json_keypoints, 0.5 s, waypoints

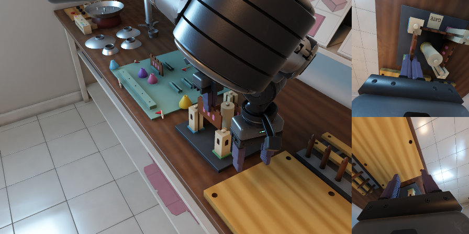R 300 -340 221, 0 0 -100, -99 -11 0, 57. L 284 -33 159, 0 -1 -100, 93 37 0, 5. Base. Camera 67 -816 748, 11 78 -61, 98 -17 -4
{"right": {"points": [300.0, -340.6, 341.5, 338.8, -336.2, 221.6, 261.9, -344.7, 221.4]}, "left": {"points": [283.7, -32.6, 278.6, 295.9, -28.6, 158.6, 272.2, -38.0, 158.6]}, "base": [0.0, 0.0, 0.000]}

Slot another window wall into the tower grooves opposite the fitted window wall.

{"right": {"points": [300.0, -340.5, 341.5, 338.8, -336.1, 221.6, 261.8, -344.6, 221.4]}, "left": {"points": [283.5, -32.2, 243.3, 293.2, -29.1, 123.3, 274.2, -36.7, 123.3]}, "base": [-0.1, 0.0, 0.000]}
